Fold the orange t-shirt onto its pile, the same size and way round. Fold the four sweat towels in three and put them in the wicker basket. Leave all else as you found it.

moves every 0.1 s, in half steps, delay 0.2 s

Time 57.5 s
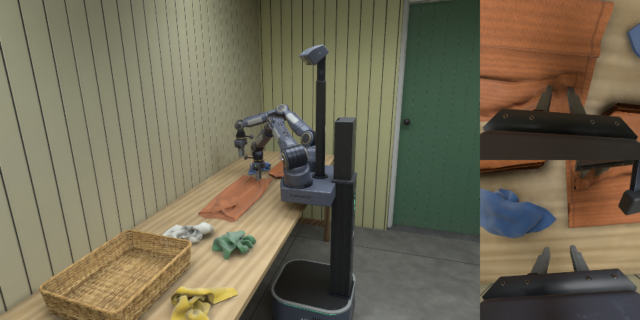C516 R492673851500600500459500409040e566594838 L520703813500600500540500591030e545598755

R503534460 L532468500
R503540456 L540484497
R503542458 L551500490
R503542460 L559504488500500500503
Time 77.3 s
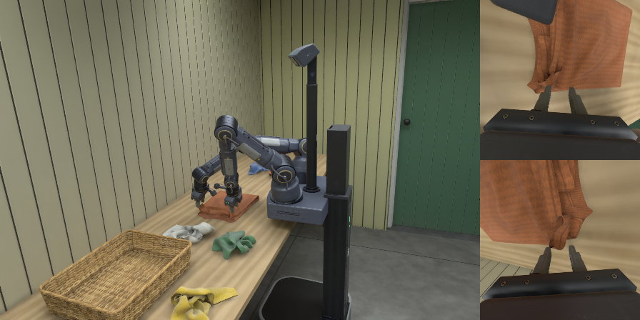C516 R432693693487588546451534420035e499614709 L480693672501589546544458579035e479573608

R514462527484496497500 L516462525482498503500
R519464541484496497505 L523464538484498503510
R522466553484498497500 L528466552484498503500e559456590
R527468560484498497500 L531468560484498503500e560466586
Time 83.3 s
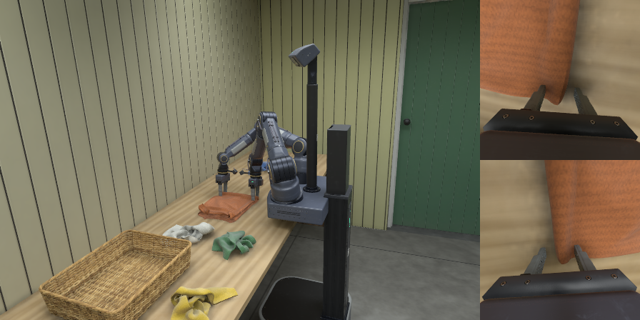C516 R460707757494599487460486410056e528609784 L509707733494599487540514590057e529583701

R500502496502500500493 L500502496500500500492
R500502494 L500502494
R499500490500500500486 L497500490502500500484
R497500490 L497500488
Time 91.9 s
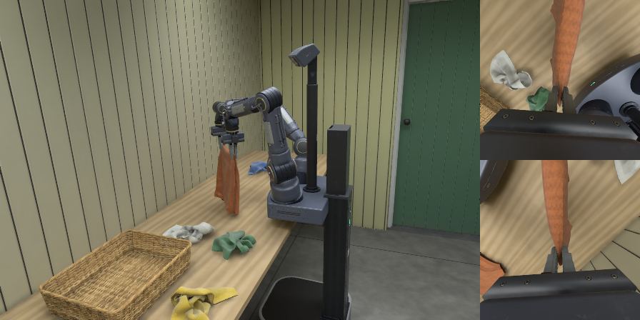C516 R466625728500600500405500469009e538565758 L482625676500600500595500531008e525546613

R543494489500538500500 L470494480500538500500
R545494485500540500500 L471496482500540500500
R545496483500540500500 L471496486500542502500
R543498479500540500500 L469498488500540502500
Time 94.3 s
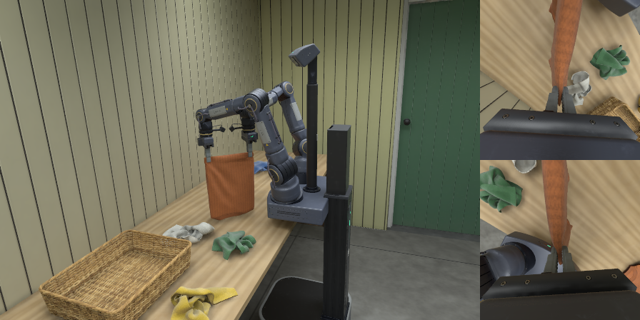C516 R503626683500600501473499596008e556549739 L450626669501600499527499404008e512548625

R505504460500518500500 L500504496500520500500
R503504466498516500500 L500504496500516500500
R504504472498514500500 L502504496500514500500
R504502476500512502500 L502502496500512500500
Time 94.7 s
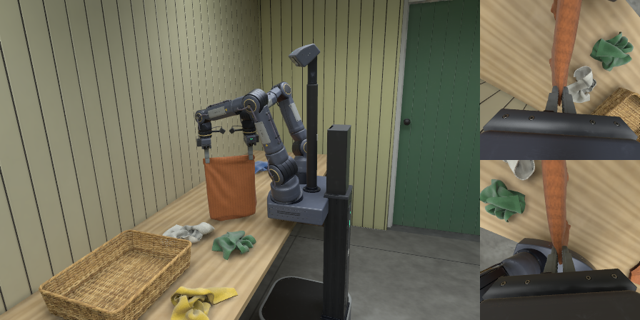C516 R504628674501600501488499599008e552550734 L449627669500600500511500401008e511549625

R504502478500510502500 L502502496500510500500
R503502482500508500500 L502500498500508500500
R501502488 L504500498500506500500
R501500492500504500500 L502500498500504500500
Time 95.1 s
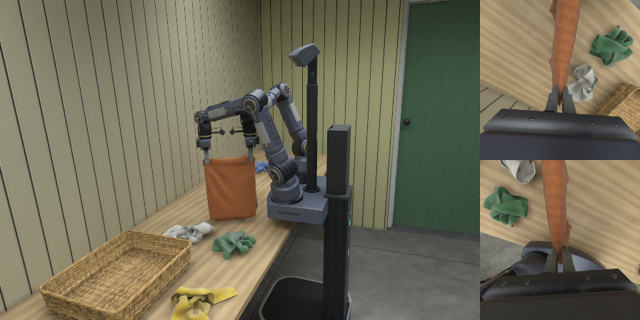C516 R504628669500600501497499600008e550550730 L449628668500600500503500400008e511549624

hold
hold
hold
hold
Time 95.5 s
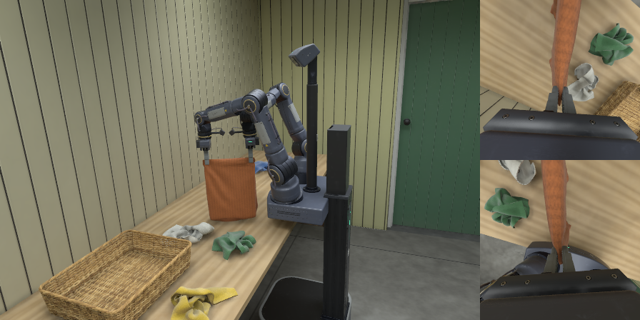C516 R504629668500600501499499600008e549550728 L449628667500600500501500400008e510549624

L504498502
R504500504 L506498504
R506500506
hold
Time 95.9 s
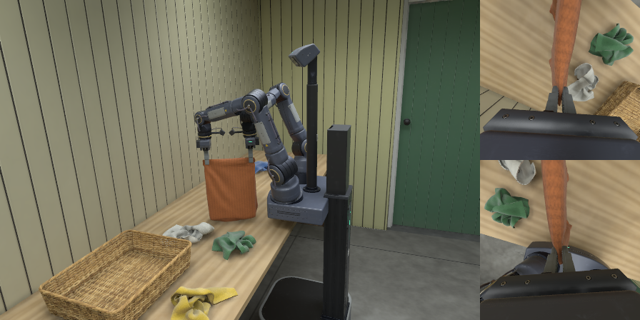C516 R504629668500600501499499600008e549550728 L449629667500600500501500400008e510549624

hold
R502498500
hold
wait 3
B500499499
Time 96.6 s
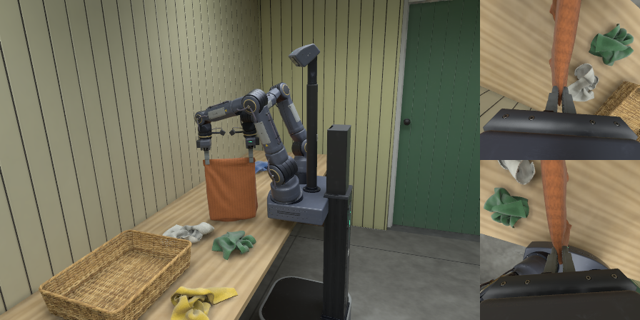C516 R504629668500600501499499600008e549550729 L449628668500600500501500400008e511549624

B500494497
B500485494
B500476490
L504496506 B499468486
B499461482
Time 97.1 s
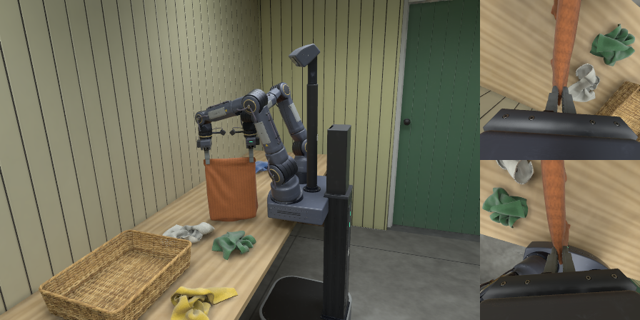C516 R505629670501600501500499600008e551550731 L450629670501600500500500400008e511549627

B499455479
B498448476
B498442474
B498437472
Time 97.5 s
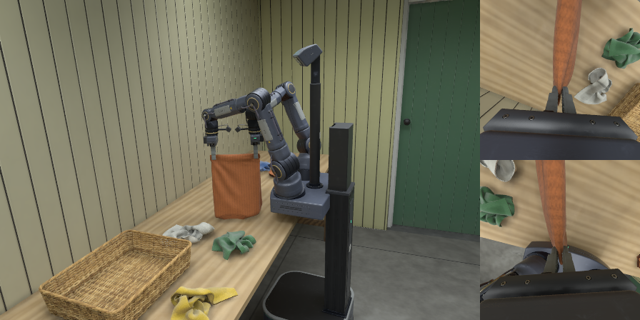C516 R512629688501600501504499600008e561550746 L457628691500600500495500400008e516549644

B498433469
B497430468
B497427467
B497425466
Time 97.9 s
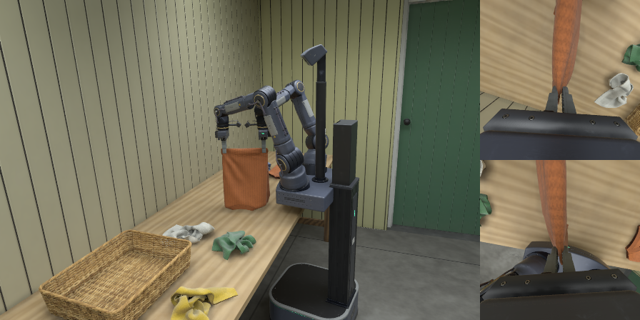C516 R526629716501600501512499599008e578550770 L471628723500600500487500401008e526549671

B497426466
B497427467
B497426467
B497429468
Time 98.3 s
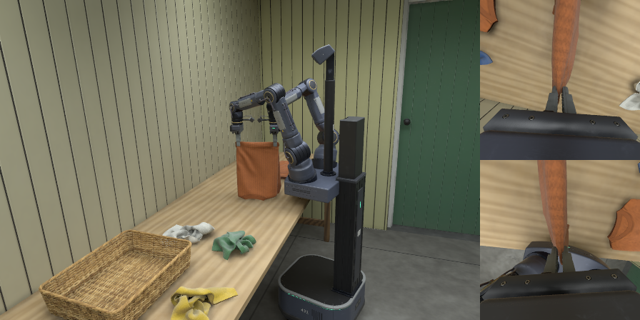C516 R545629748500600500522499598008e602550796 L491628760500600499478499403008e540549703

B497433469
B498437471
B498443474
B499449477
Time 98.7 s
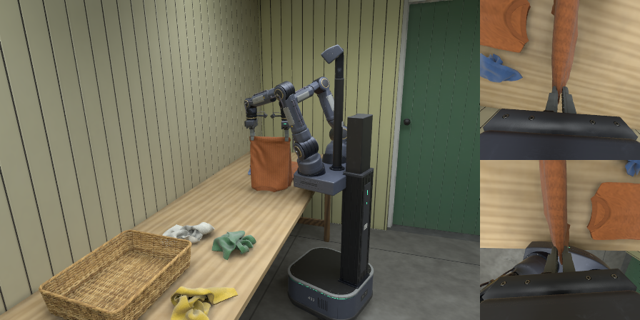C516 R566629776501600500531499595008e628550819 L514628793500600499469499405007e558549732

B499455479
B499462482
B499469486
B499477490
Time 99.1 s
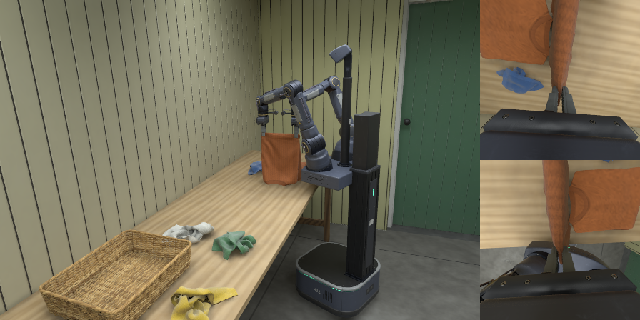C516 R583629796501600500538499593008e648550834 L532628817500600499462499407007e572549753

B500486494
hold
hold
hold
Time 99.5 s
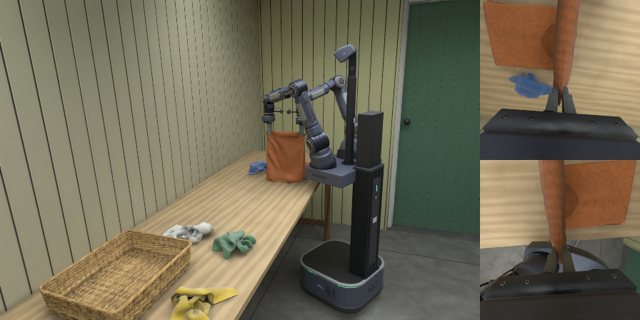C516 R592629805500600500541500591008e658550841 L542628827500600499459499409007e579549762

hold
hold
hold
hold
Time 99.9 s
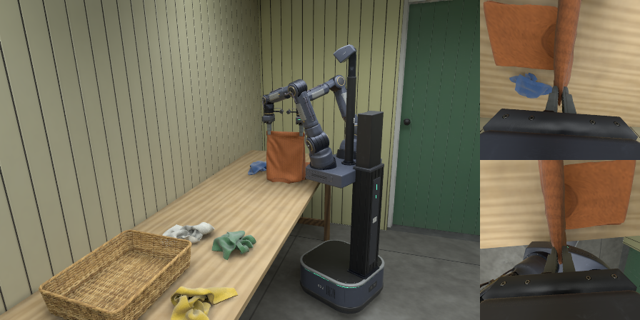C516 R591629804501600501541499591008e657550841 L541628827500600499459500409007e579549762

hold
hold
hold
hold
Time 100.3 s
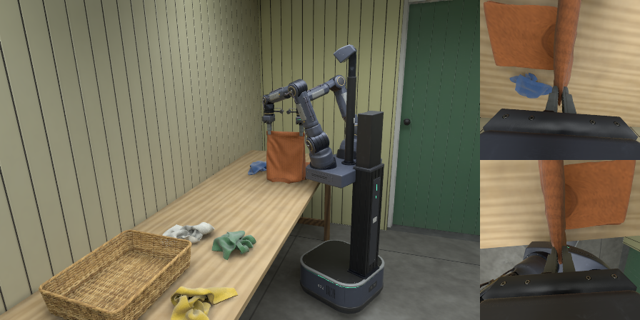C516 R591629805501600501541499591008e658550841 L541628827500600499459500409007e579549762

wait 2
R504498502 L504498502 B500501500
R504498504 L504498506 B499502500
R506498506 L507498508 B498503500
R507500508 L507498508 B498504501
R509498509 L509498507 B498505501
R507498512 L507498512 B498506501
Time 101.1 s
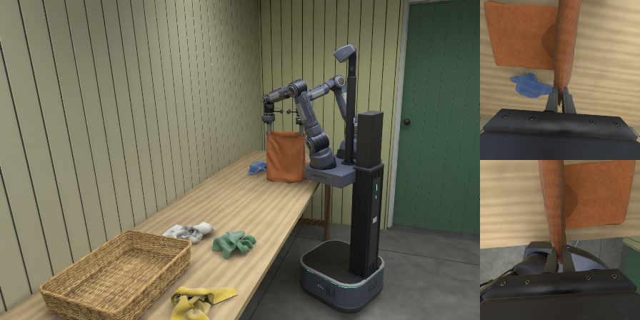C516 R592629805501600500541499591008e658550841 L541628828500600499459500409007e579549762

R509498513 L509498513 B498506500
R511500513 L511498515 B497507501
R511500517500502500500 L511498517500502500500 B496508501
R511498517 L511498517 B496509501
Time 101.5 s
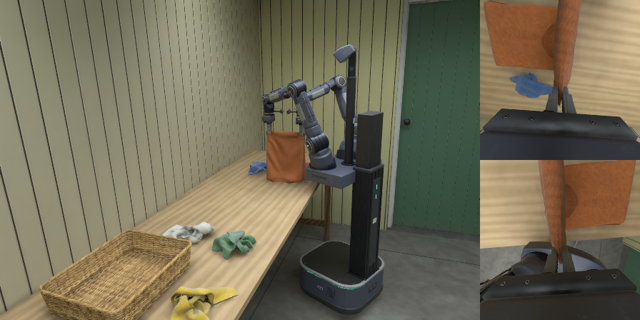C516 R591629805501600500540499592008e658550840 L541628827500600499459500409007e577549761

R511498517 L511498519 B496509501
R512498521 L514500523 B496510502
R514498523 L516498525 B496511502
R514498523 L514498523 B495511501
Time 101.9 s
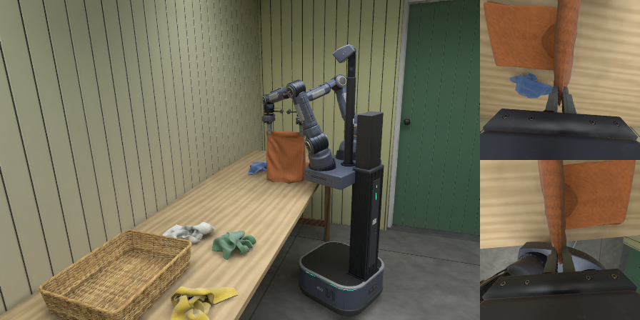C516 R592629805501600500541499591008e659549837 L541628827500600499459499409007e576549760

R516500523500502500500 L514498525500502500500 B495512501
R516500525 L516498527 B494513502
R516498525 L516498529 B495513502
R516498527 L516500529 B494514502
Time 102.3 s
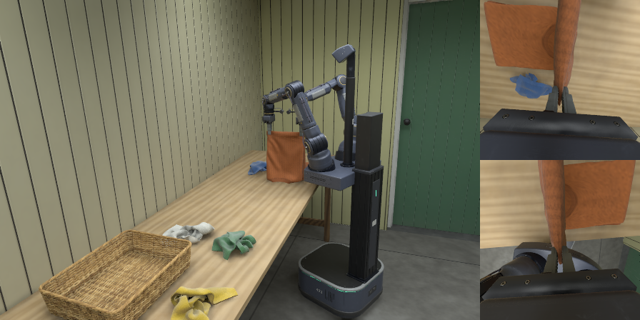C516 R592629805501600500541499591008e661549835 L542628828500600499459499409007e574550759

R516498531 L518498531502502500500 B494514502
R516498531502502500500 L518498531 B493515502
R518498529 L516496531 B494515502
R518498531500502500500 L519498535500502500500 B494516502
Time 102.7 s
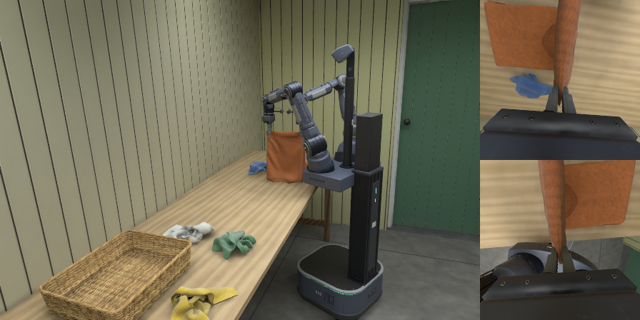C516 R592629805501600500540500591008e662548831 L542629828501600499459500409007e571551758

R516498533 L519500535 B493516502
R518500533 L519500535 B493516502
R520498531 L521496535500502502500 B493516502
R518498533500502500500 L521498535 B493516502
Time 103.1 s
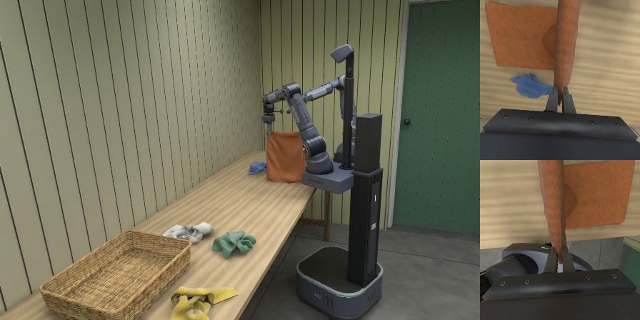C516 R592629805501600500541499591008e664548826 L541629828501600499459500409007e569553757

R519498537 L519498537 B493517502
R518500533 L519498535 B493517502
R518498533502502500500 L519498535502502500500 B493517502
R518498533 L521500535 B492517502
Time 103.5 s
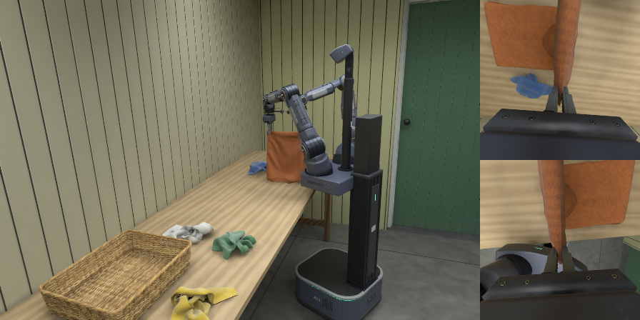C516 R592629806501600500541500591008e665548820 L542628828500600499459499409007e566554756

R520498533 L521498535500502500500e511514535 B493517502
R520500533 L519498535e513516537 B493517502
R518500533500502500500 L517498535500502500500 B493516502
R519498535 L519500535 B493516502
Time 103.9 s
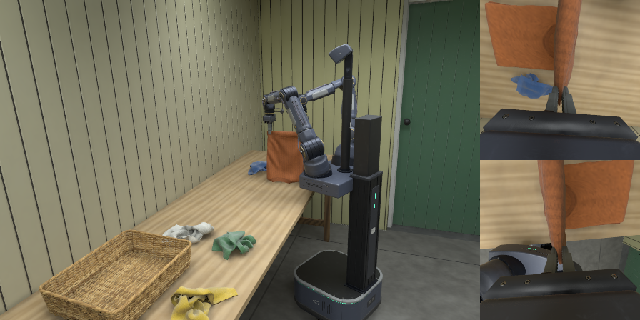C516 R592629805501600501541499591008e666548813 L542628828500600500459500409007e565557755

R518498531 L518498533 B493516502
R518498533 L519498535 B493516502
R516498531500502500500 L518498533500502500500 B493516503
R516498529 L518498529 B494515503
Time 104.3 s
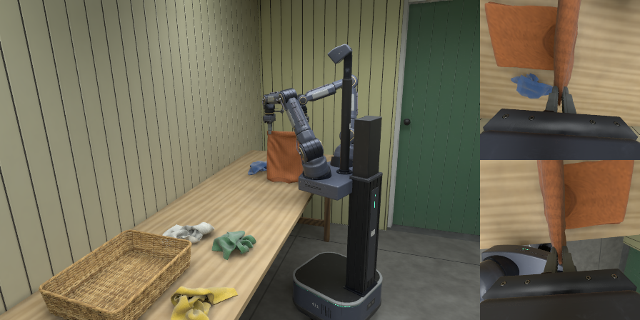C516 R592629806501600500541499591008e667548806 L542628829500600499459499409007e563560754

R516498529 L516500531 B494515502
R514498527 L516498529502502500500 B494514501
R516498527 L518498529 B494514501
R516498523502502500500 L516498525 B494514502
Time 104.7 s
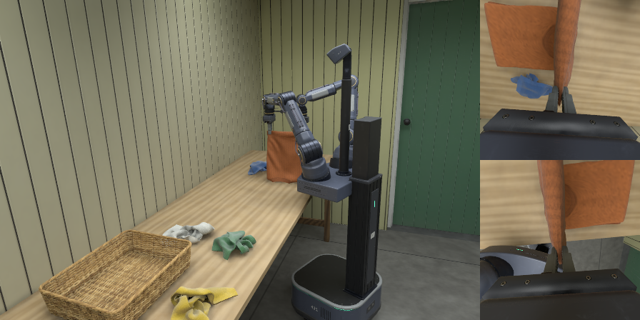C516 R592629806501600500541500591008e667548800 L542628829500600499459499409007e562564753

R514498523 L514500525 B494513502
R512500525 L512498525 B495512502
R512498523 L512498523500502500500 B496511501
R512498521500502500500 L514500523 B496511501
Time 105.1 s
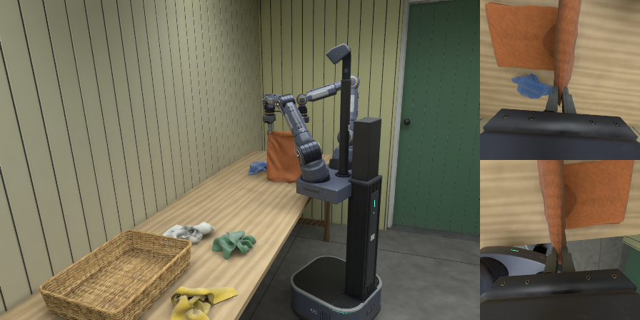C516 R592629805501600501542499591008e666548793 L542629829500600500458500409007e561568752

R511498517 L511498519 B495511501
R511498515 L511496517 B495510502
R511498515 L511498515 B496509502
R509498515 L509500515 B497508501
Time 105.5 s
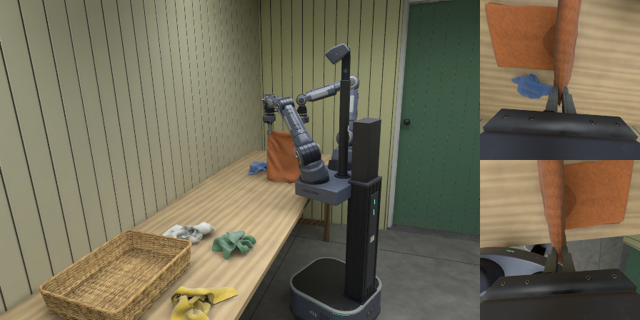C516 R592629806501600500542499591008e665548789 L542628829500600499458499409007e560572753

R507498514 L507500514 B497507501
R507498512 L507498512 B497506501
R509498507 L509498509 B498506501
R507498508 L507498508 B498505500
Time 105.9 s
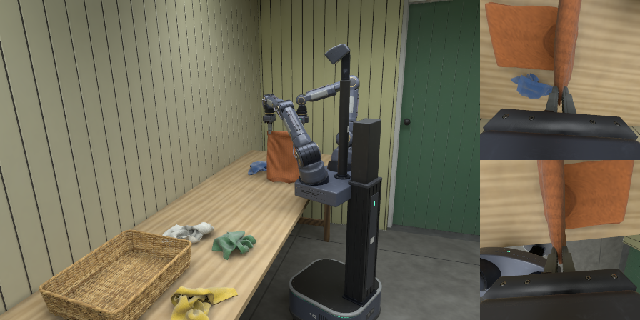C516 R592629806501600501542499591008e665548785 L542629829500600499458499409007e559576753

R504500506500502500500 L504498506500502500500 B498504500
R504500504 L502498504 B498503500
L504498502
R502498500 B500501500
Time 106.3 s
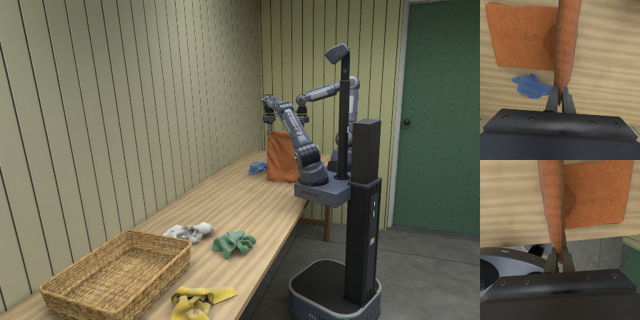C516 R592629806501600501542499591008e664549783 L542628829500600499458499409007e559579753

hold
L500498498
R500498496
hold
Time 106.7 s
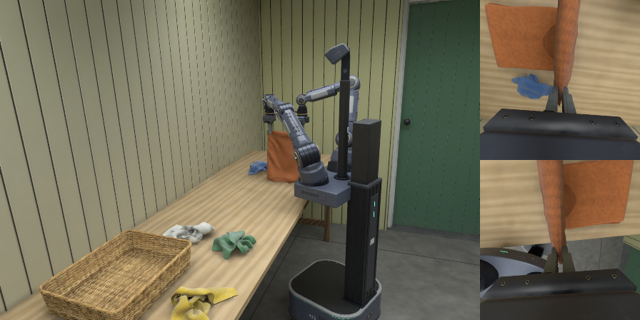C516 R593629806501600500542499591008e664549783 L543628829500600499458499409007e559580753

hold
hold
hold
hold
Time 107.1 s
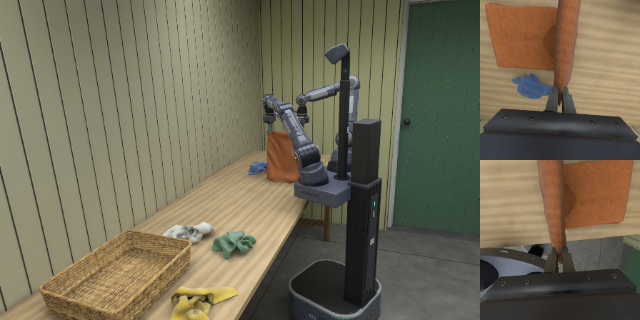C516 R593629806501600501542499591008e664549783 L543628829500600499458499409007e559580753

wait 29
R490498495 L489498493
R475498492 L475498490
R457498485 L457500483
R447500482 L446500480
R438500475500498500500 L438500473502498500500
R433500467 L435502465
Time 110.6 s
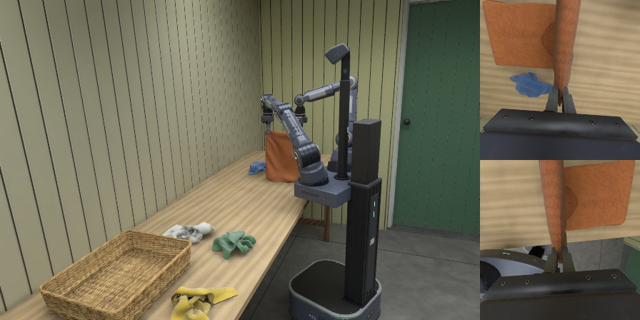C516 R588629805501600500542499591008e660549785 L538629828500600499458499409007e557580753

R438502454500498502500 L438504452
R448508448 L446510446
R458524441 L455522439502500500500
R461540439502500500500 L461538437
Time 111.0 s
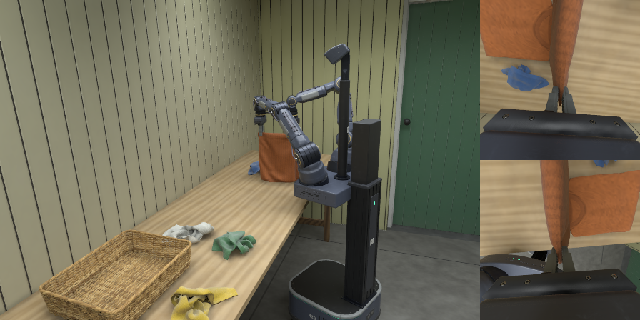C516 R575630799501600500541499591008e649550788 L525629821500600500459500409007e550576747

R465554436 L465552434502500500500
R469560436502500500500 L469560438
R473560438 L471560438502500500500
R475558440502500500500 L473556438
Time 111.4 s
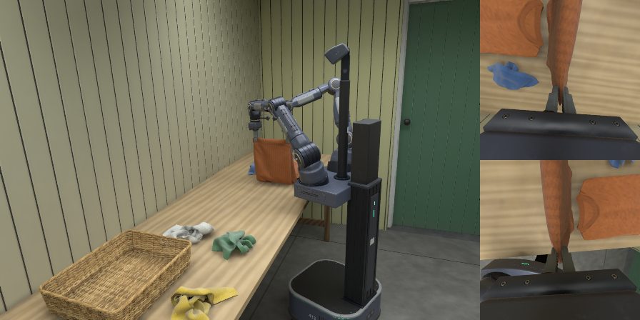C516 R566637787501600501541498591008e639551789 L516637809501600501459501409007e545568736

R475556440 L475556440502500500500
R476558442502500500500 L478558441502500498500
R478560443 L478560443502500498500e484498479
R480560445502500500500 L478560445
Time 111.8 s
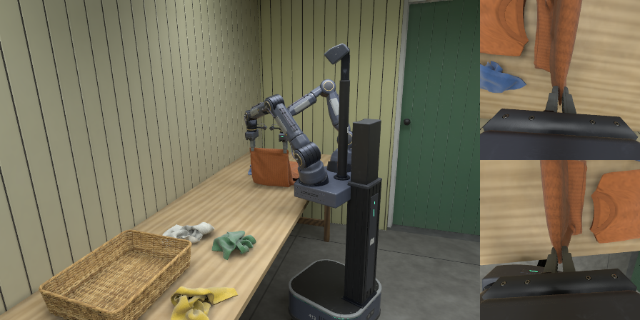C516 R560650774502600503540497591008e626553787 L510650796501600502459503409007e541565728

R480562443 L478562443502500500500
R478562443502500500500 L478562443
R476562444 L478562441504502500500
R478560443502500500500 L478560443
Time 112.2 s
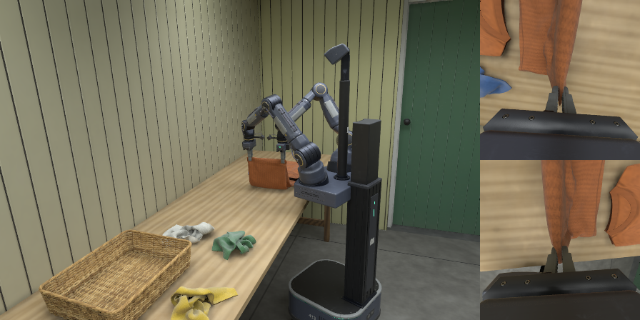C516 R555663763502600504540495591008e613557783 L505663785502600504460504409007e537565723

R478560443502500500500 L478560441502500500500
R478558445504500500500 L478558445502500498500
R478560443 L478560443504500498500
R478560443502500500500 L478560443
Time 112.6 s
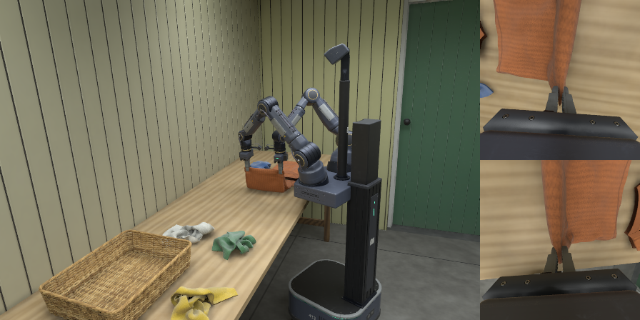C516 R550676751503600506540494591008e599564775 L500676773502600506459506409007e531567719

R478560445502500500500 L478560445502500500500
R480556449 L480556449502500500500
R483548455502500500500 L483550455502500500500e462528477
R485542461 L487542459502500500500e462528471
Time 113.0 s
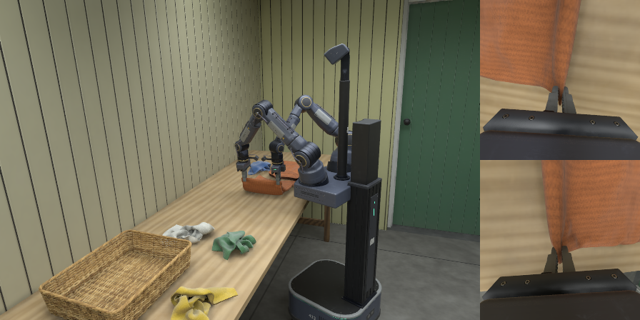C516 R545689740504600508540491591008e588573764 L495689762504600508460508409007e524571716

R490536467 L488534467e466526470
R492530475 L490528475502500500500
R495520480502502500500 L495520480
R495514486502500500540 L497514486500500500540
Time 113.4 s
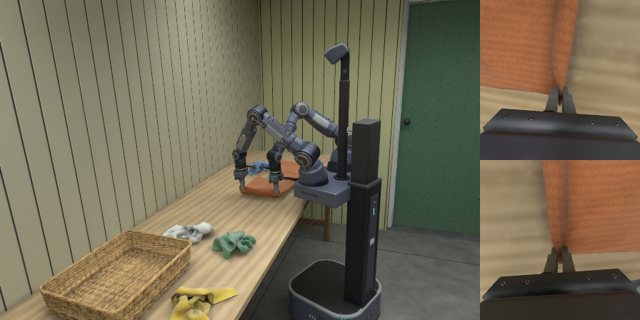C516 R541698731504600509540490591008e581581756 L491698753504600509460510409007e516577710

R499506492500500500540 L499506492500500500540
R502502498500500502540 L502502498500500500540
R502498500500500502540 L502498500500502500540
R504498500500500500529 L502498500500502500531
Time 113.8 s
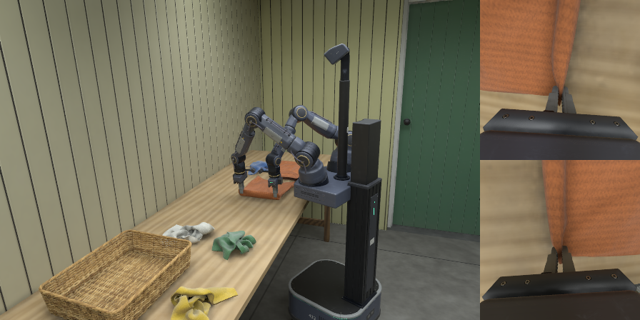C516 R540702728505599510540489591008e579585753 L490702750505599509460511409007e514579709

L502498500
hold
hold
hold
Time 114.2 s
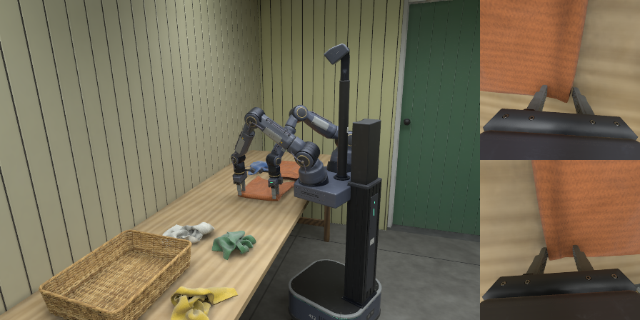C516 R540702728505599510540489591050e579584753 L490702750505599510459511409050e514579708

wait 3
R502496500 L502494500
R500482496 L502480496
R500464494498500502500 L500464494500500502500
R499442492e517472519 L499442492498500502500
R500428496498500500500e522466522 L502428494
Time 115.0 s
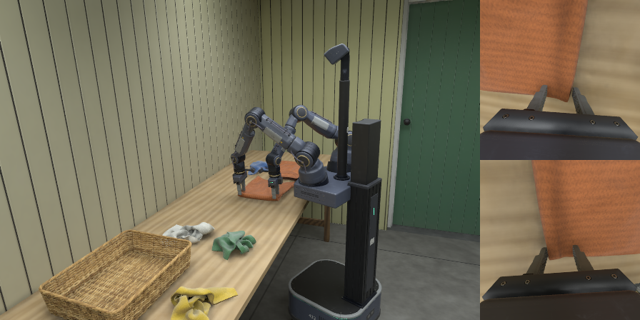C516 R540701728505599510540489591050e579584753 L490701750505599509459511409050e514578708

R504426506496500500500 L504426506496500502500
R511436519496500502500 L510436521496500502500
R523444546494500502500 L522444549494500502500
R531452570494500502500 L531450570494500502500
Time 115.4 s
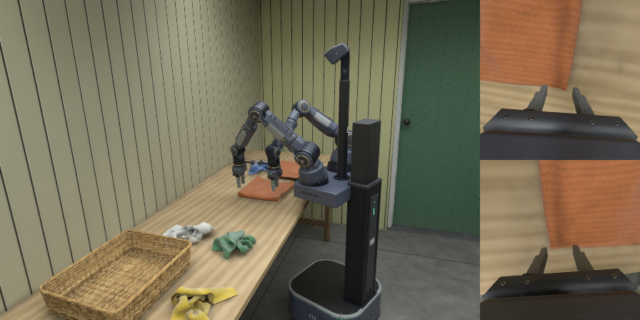C516 R539688727504600508540491591050e584576757 L489688749504600508459509409050e520570704

R538468583494500502500 L540466583494500502500
R540482583496500502500 L540482581496500502500
R538492579 L538492577496500502500
R536496578498500500500 L536496578
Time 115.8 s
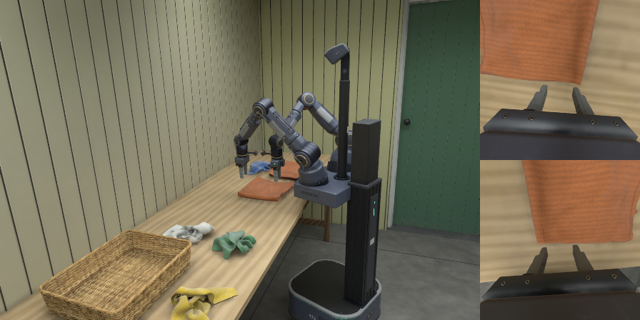C516 R545678740502600504540496591050e594567769 L495678762502600504459505409050e525567710

R536500578498500500500 L536498578498500500500
R536500580 L538500579498500500500
R538498579498500500500 L538498579
R538498579e542494555 L538498579498500502500
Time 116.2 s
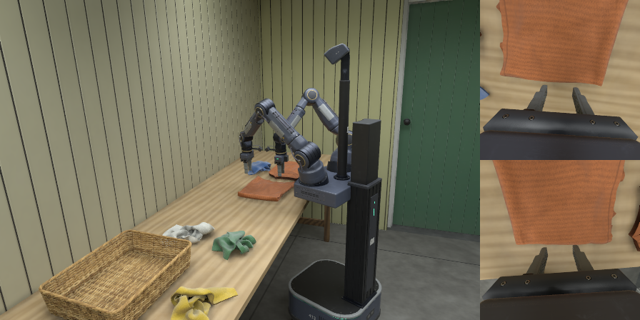C516 R552677756501600502540498591050e602563780 L502677778501600502459502409050e528570721

R533500572498500502500 L533498572
R529500560 L529500562
R523498546 L521498547
R516498529 L516498529500500500500
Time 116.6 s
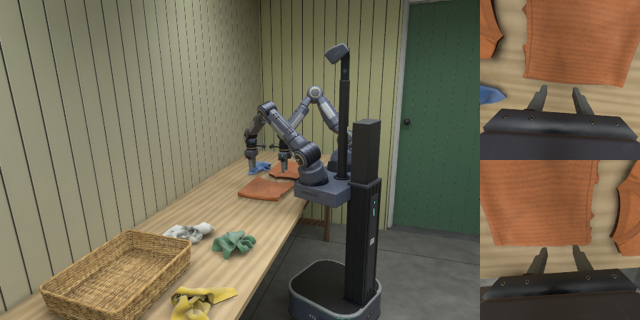C516 R559677772500600500540500592050e610562790 L509677794500600500459500409050e532575733

R509498515 L509498515
hold
hold
hold
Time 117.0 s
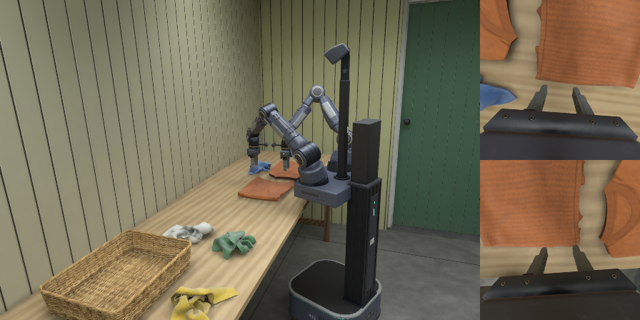C516 R563677780500600500540500591050e615561794 L513677802500600500459500409050e534578738

hold
R500500498
R498500498 L500498496
hold
hold
